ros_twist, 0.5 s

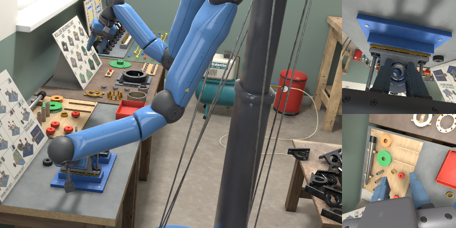R 459 -390 279, 34 -16 -93, -92 -28 -28, 40. L 467 194 74, -13 -75 -65, 99 -17 0, 28. Base. Camera 352 1442 832, -12 -90 -41, -99 9 9

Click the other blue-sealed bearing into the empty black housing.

right_twist: {linear: {x: 0.000, y: 0.000, z: 0.000}, angular: {x: 0.00, y: 0.00, z: 0.00}}
right_gripper: {position: 0.040}
left_twist: {linear: {x: 0.004, y: 0.018, z: 0.004}, angular: {x: 0.00, y: 0.00, z: 0.00}}
left_gripper: {position: 0.000}
cmd_vel: {linear: {x: 0.000, y: -0.001}, angular: {z: 0.000}}
